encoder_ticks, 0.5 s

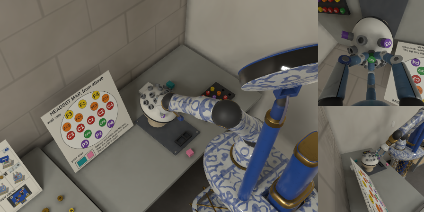R joints -95 33 -70 126 1 21 -35, 477 145 971, 53 -26 -81, 39 92 -5, 15, tips 0 -14 145, 14 8 146, -13 8 145. Torso joints 526. Base. Camera -359 807 2331, 49 -37 -79, -61 -79 -1
970,2425,1248,3484,2058,2289,1646,15,0,-14,145,14,8,146,-13,8,145,526,0,0,2048

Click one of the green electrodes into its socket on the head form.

901,2384,1182,3493,2040,2334,1656,22,0,-18,145,16,9,145,-17,10,145,526,0,0,2048
